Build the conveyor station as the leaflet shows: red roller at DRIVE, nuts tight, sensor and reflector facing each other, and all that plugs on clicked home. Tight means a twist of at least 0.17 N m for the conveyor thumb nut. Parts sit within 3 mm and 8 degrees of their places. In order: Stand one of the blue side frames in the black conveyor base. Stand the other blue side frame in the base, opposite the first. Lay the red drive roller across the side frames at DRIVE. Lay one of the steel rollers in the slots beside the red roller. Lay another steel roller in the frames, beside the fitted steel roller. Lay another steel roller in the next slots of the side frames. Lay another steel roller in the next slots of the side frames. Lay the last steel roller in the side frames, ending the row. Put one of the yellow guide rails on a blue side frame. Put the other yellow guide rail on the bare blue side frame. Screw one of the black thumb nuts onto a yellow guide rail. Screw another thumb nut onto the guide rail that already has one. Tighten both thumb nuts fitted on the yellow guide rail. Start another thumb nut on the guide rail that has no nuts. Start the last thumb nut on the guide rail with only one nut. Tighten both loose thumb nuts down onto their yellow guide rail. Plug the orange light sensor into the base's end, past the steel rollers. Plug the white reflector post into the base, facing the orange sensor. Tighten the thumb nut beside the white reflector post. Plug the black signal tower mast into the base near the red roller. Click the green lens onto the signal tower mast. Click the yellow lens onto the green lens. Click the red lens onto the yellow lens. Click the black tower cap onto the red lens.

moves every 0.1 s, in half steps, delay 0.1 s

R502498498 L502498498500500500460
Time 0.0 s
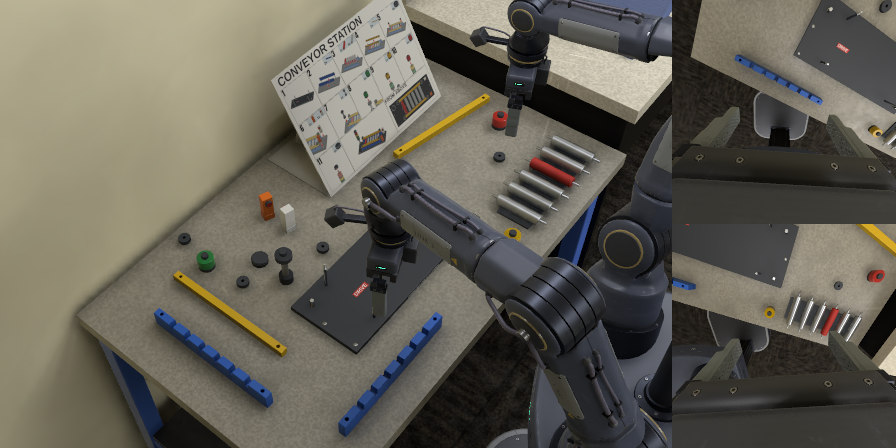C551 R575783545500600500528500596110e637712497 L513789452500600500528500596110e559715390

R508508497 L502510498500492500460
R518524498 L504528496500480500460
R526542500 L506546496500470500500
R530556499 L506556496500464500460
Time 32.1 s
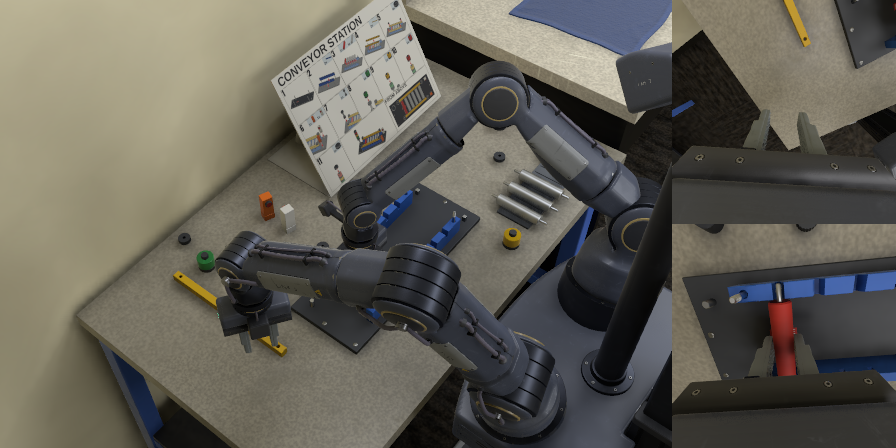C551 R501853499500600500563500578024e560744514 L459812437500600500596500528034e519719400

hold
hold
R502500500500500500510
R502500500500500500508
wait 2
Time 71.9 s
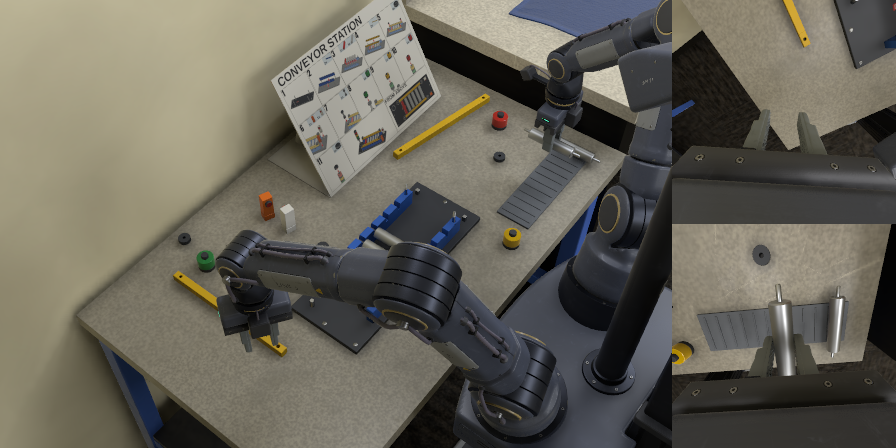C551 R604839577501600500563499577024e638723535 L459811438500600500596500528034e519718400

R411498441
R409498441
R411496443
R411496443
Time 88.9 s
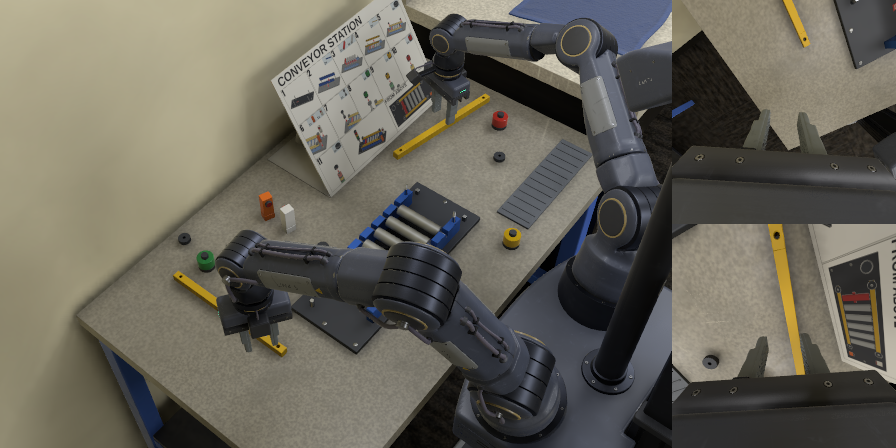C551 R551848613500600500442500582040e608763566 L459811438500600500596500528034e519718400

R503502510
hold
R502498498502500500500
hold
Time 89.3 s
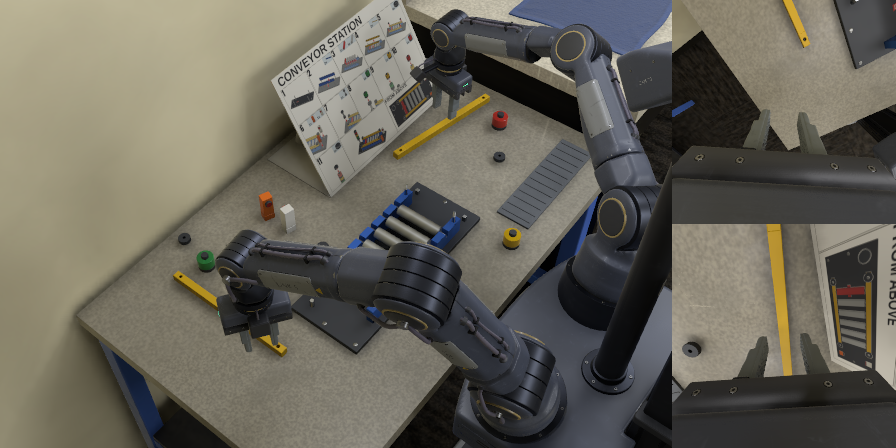C551 R552849617500600499436500577040e607767567 L459811438500600500596500528034e519718400

R500498498
hold
hold
R502534498
R502566498
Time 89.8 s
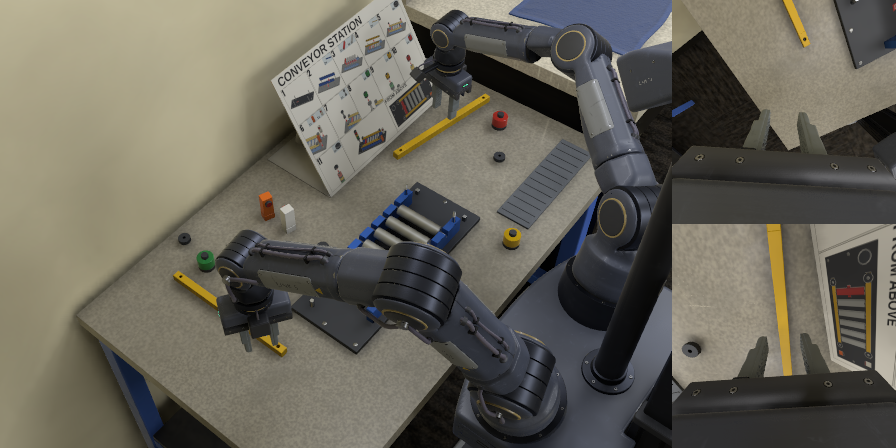C551 R552849617500600500436500577040e607766567 L459811438500600500596500528034e519718400

R502566498
R500538498
R502516498
hold
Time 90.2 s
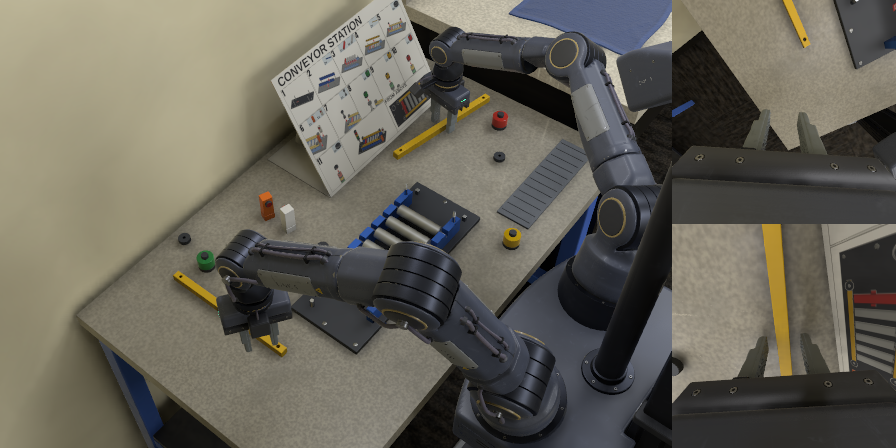C551 R551861617500600500436500577040e606773568 L459811438500600500596500528034e519718400

hold
R500498498500500500460
hold
hold
hold
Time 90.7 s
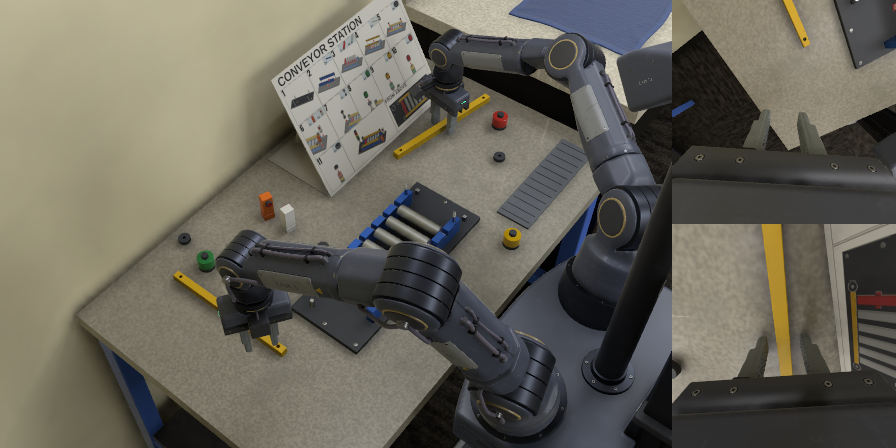C551 R551862617500600500436500577036e606773568 L459811438500600500596500528034e519718400

hold
hold
hold
hold
R502458500
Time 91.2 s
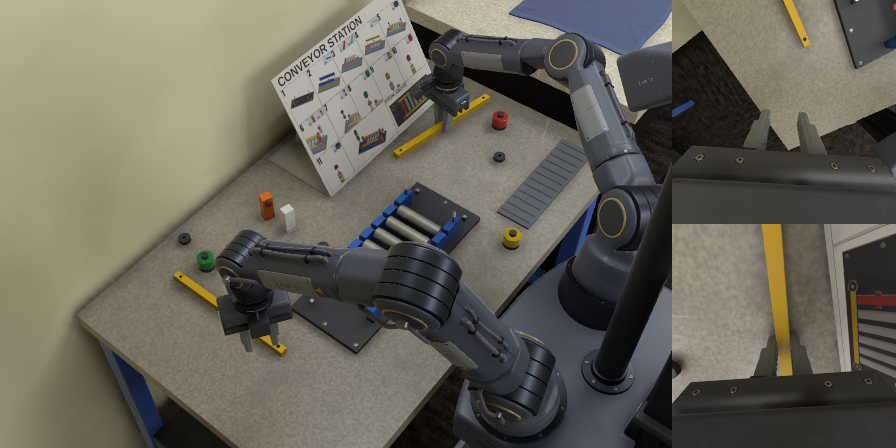C551 R551862617500600500436500577015e606773568 L459811438500600500596500528034e519718400

R502418500e511462491
R502390498e513452489
R501394488
R492408458500498500500
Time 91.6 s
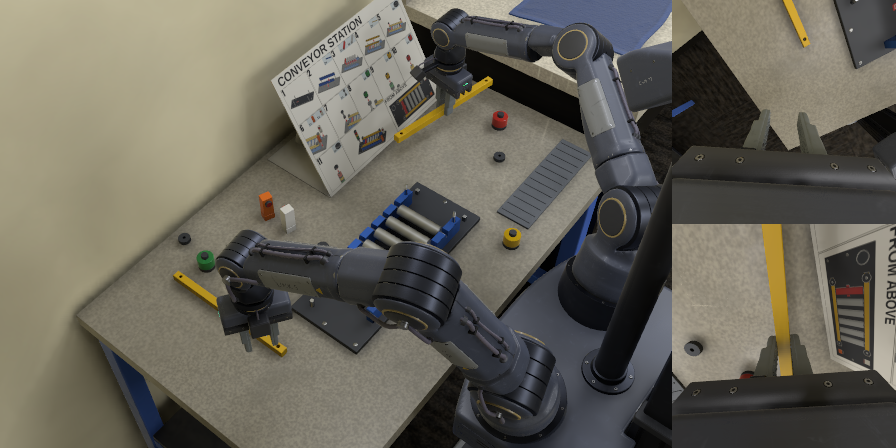C551 R552845617500600500436500577015e608766567 L459811438500600500596500528034e519718400

R483436423500494500500
R479466399500494500500
R479486389498494500500
R480496387498494500500
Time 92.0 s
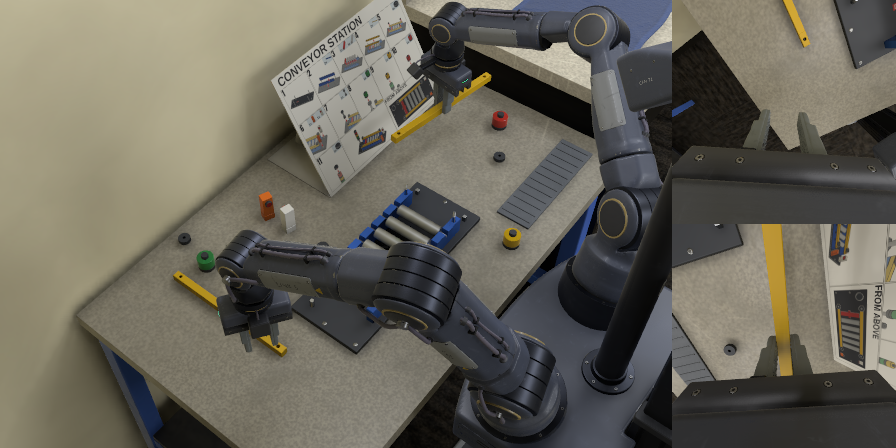C551 R548834600500600501434499575015e612752561 L459811438500600500596500528034e519718400

R478498387500494500500
R480498387500496500500e496472480
R478498387498494500500
R478498385498494500500
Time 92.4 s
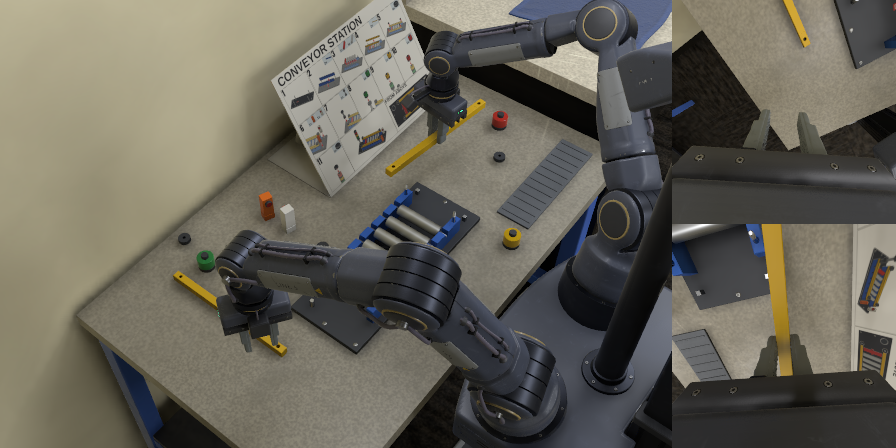C551 R543834576500600501431500572015e612744556 L459811438500600500596500528034e519718400

R479498389500494500500
R478500387500494500500
R479498389498494500500
R478498387498494500500
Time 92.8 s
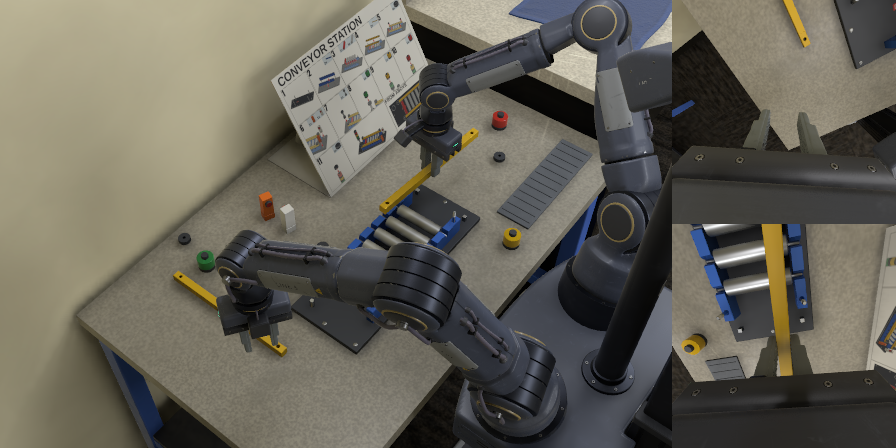C551 R538834553500600501428500569015e608738551 L459811438500600500596500528034e519718400

R478498385500494500500
R481498389500494500500e458496481
R480500385498494500500
R481500391498494500500
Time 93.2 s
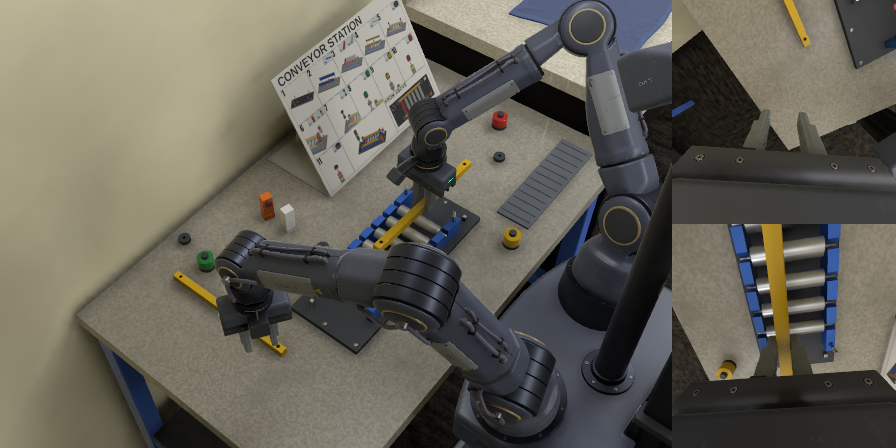C551 R533834529500600501425500566015e600736546 L459811438500600500596500528034e519718400

R481504397500494500500
R485514423
R492526451
R498520476
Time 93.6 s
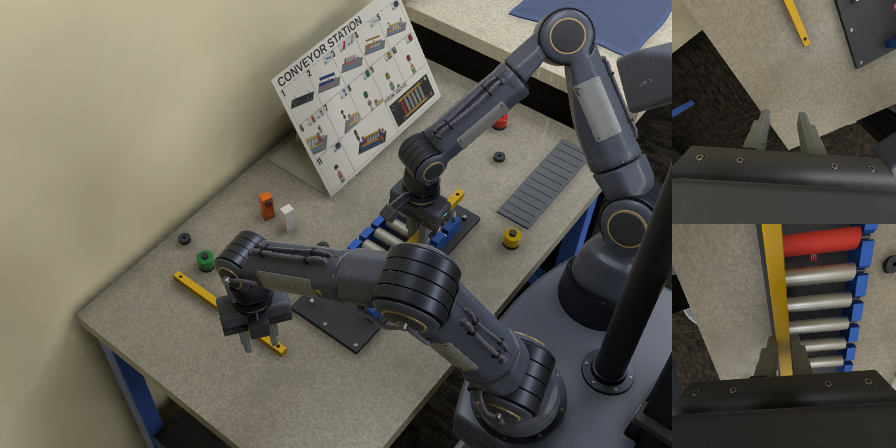C551 R529836510500600501423500564015e590736541 L459812437500600500596500528034e519718400

hold
hold
R502498500500498500500
R502498500
hold
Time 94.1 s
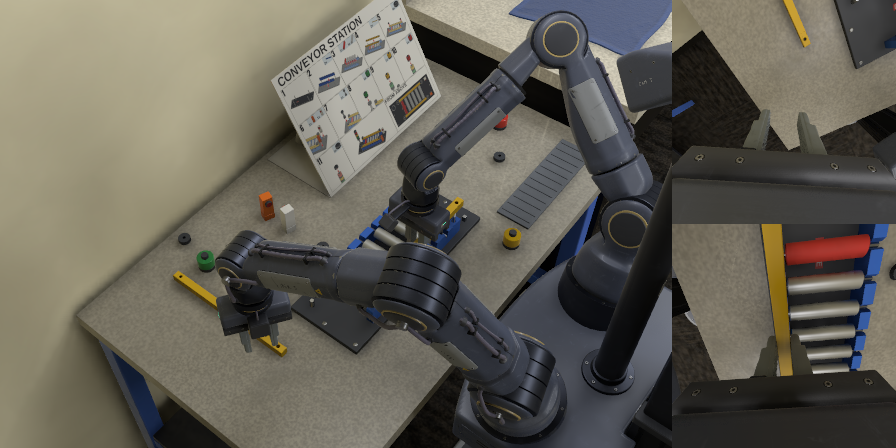C551 R529838508500600500423500563015e587737540 L459811438500600500596500528034e519718400

hold
hold
R502498502
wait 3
R502508500
R502516500
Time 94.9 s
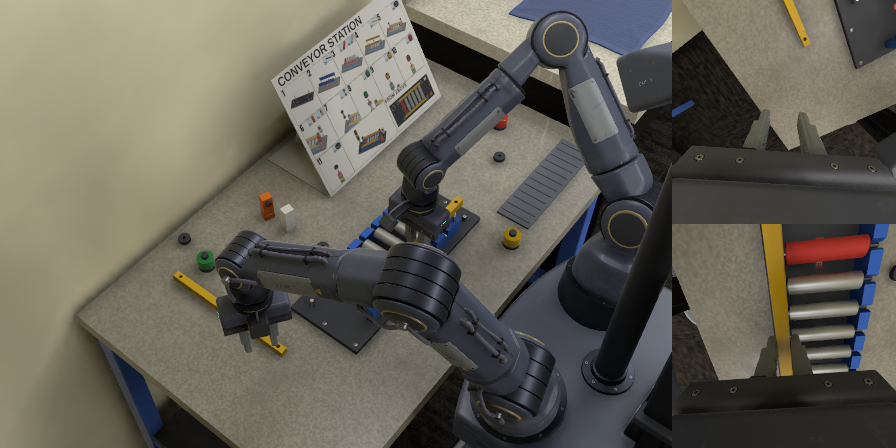C551 R529838508500600500422500563015e587737540 L459811438500600500596500528034e519718400

R502518500
R502516500
R502514500
R502512500
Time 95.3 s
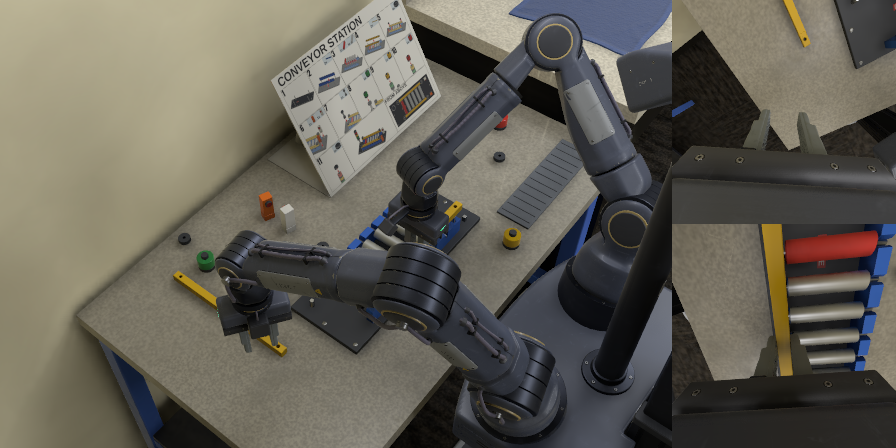C551 R529842508500600500422500563015e585738540 L459812438500600500596500528034e519718400

hold
hold
hold
R502514500
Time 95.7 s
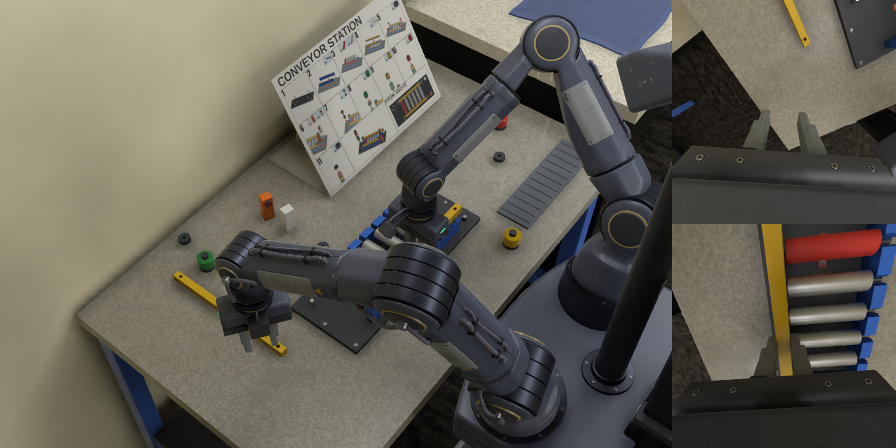C551 R529843508500600500422500563015e584739541 L459812438500600500596500528034e519718400

R502528500
R502528500
R502518500
hold
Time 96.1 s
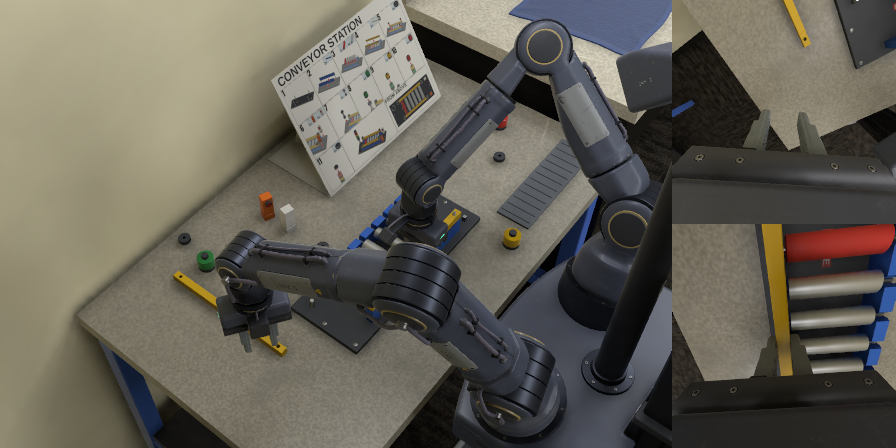C551 R529848508500600500422500563015e582741541 L459812438500600500596500528034e519718400

hold
hold
R504502500500500500517
hold
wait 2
